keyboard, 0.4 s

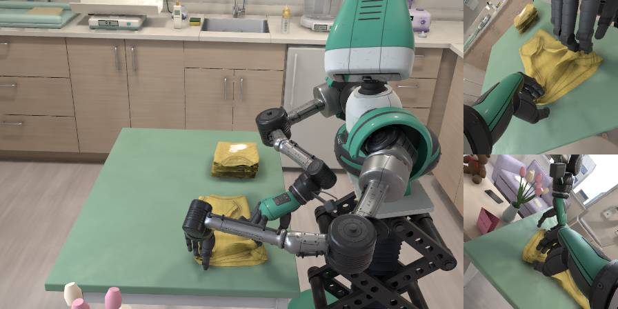R 108 793 1065, -21 98 0, -93 -20 -31, 24, tips 15 28 124, 21 66 126, 4 66 126, -13 67 122, -28 69 109. L -44 831 1033, 1 100 -1, 1 -1 -100, 31, tips 15 -24 124, 21 -70 125, 4 -70 125, -12 -71 122, -27 -72 109. Base. Camera 850, 1 46 89, 100 -3 0

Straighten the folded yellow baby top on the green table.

R> f1 x1 L> f1
